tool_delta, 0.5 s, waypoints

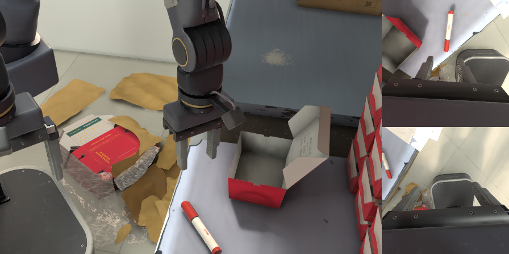R -224 431 400, 0 100 0, -82 0 -57, 110. L 22 543 587, 0 100 0, -87 0 -50, 50. Camera 709, 1 63 78, 100 -2 0

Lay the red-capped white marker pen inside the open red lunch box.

R500500500 L533507573500501503501
